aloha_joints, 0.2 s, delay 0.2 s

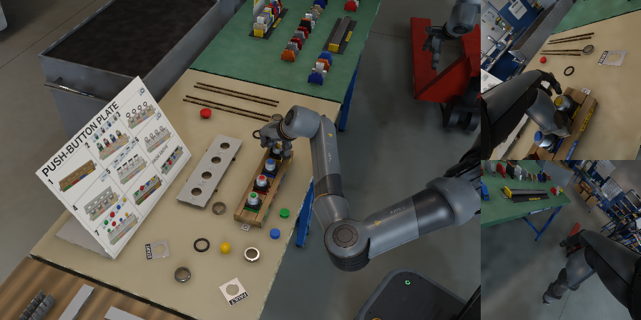R joints 75 120 -72 123 -106 77 -100, 442 -430 152, 0 0 -100, 58 -82 0, 96, tips 17 -13 122, 29 106 123, 6 107 125, -18 107 121. L joints 34 63 -35 117 48 -70 43, 602 225 58, 0 -1 -100, -99 16 0, 26, tips 17 -17 108, 26 -74 109, 6 -45 64, -14 -42 56. Torso joints 619. Base. Camera 20 1018 991, 48 -52 -71, -74 -67 0
[0.586, 1.108, -0.606, 2.035, 0.838, -1.219, 0.746, 0.27, 0.017, -0.017, 0.108, 0.026, -0.074, 0.109, 0.006, -0.045, 0.064, -0.014, -0.042, 0.056, 1.309, 2.096, -1.252, 2.140, -1.846, 1.342, -1.740, 1.00, 0.017, -0.013, 0.122, 0.029, 0.106, 0.123, 0.006, 0.107, 0.125, -0.018, 0.107, 0.121, 0.619, 0.000, 0.000, 0.000]

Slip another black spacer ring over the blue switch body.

[0.773, 1.015, -0.639, 1.900, 0.886, -1.297, 0.696, 0.31, 0.017, -0.014, 0.108, 0.026, -0.077, 0.109, 0.006, -0.044, 0.074, -0.013, -0.040, 0.065, 1.308, 2.094, -1.253, 2.136, -1.846, 1.341, -1.740, 1.00, 0.017, -0.013, 0.122, 0.029, 0.106, 0.124, 0.006, 0.107, 0.125, -0.018, 0.107, 0.121, 0.619, 0.000, 0.000, 0.000]
